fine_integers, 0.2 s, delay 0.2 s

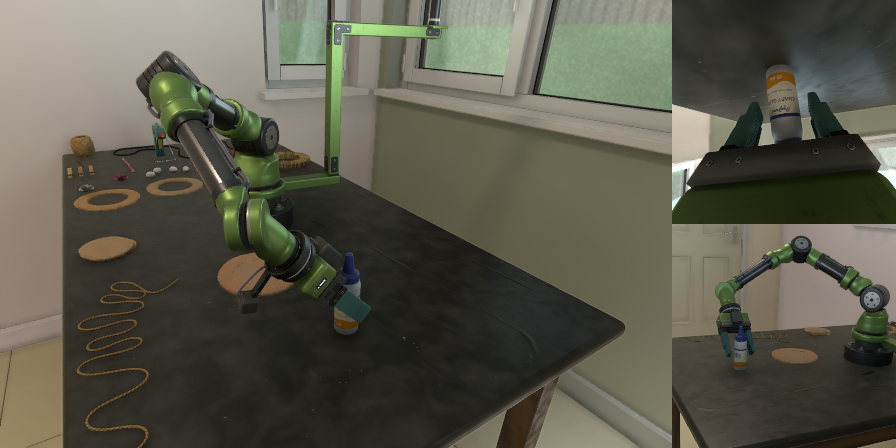R 467 1 57, -6 68 -73, -100 -9 0, 64. Camera 924 -256 424, -81 42 -42, 45 89 3
46663,60,5725,-18760,17077,7382,6398

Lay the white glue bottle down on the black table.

46670,24,5392,-18497,16873,7745,6398
